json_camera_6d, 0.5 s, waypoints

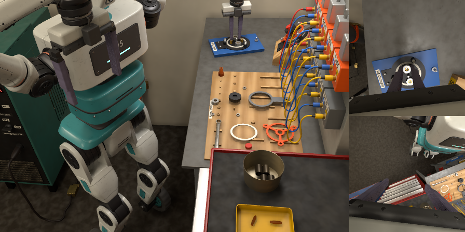R -187 -76 866, 7 75 66, 63 -55 55, 128. L 295 -389 1781, 7 75 66, 100 -10 0, 26. Base. Camera 954, -7 -75 -66
{"right": {"position": [-0.187, -0.076, 0.866], "rotation": [-0.772, -0.382, 0.509, 0.633, -0.545, 0.550], "gripper": 0.128}, "left": {"position": [0.295, -0.389, 1.781], "rotation": [-0.067, -0.658, 0.750, 0.995, -0.098, 0.003], "gripper": 0.026}, "base": [0.000, 0.000, 0.000]}

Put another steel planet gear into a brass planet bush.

{"right": {"position": [-0.186, -0.076, 0.867], "rotation": [-0.773, -0.375, 0.512, 0.631, -0.539, 0.558], "gripper": 0.128}, "left": {"position": [0.296, -0.384, 1.785], "rotation": [-0.068, -0.664, 0.745, 0.995, -0.095, 0.006], "gripper": 0.015}, "base": [0.000, 0.000, 0.000]}
